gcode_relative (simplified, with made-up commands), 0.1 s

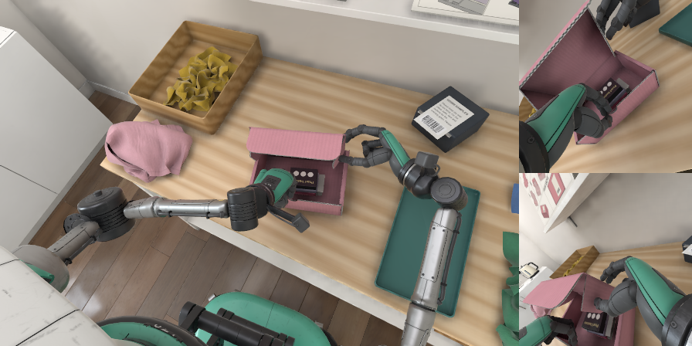R 578 -159 153, -11 93 -34, 99 12 1, 37, tips 16 21 124, 24 71 125, 7 73 125, -10 41 63, -22 40 57. L 452 -48 75, 1 0 -100, -100 7 -1, 4, tips 16 -40 121, 22 -60 124, 9 -58 122, -10 -43 56, -22 -41 52. Base. Camera 214 -214 776, 36 32 -88, 34 -92 -19

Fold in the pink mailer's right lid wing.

T1 G91 G1 X-0.8 Y-15.1 Z-0.3 A-1.9 B-0.6 C1.0 S39.7
T1 M100 (thumb) -0.6 1.5 -0.2
T1 M100 (index) 0.3 1.5 -0.1
T1 M100 (middle) -0.5 0.2 1.0
T2 G91 G1 X-2.9 Y8.7 Z7.8 A0.0 B0.0 C0.0 S24.1
T2 M100 (index) 0.1 1.7 -0.1
T2 M100 (middle) -1.7 0.5 0.7
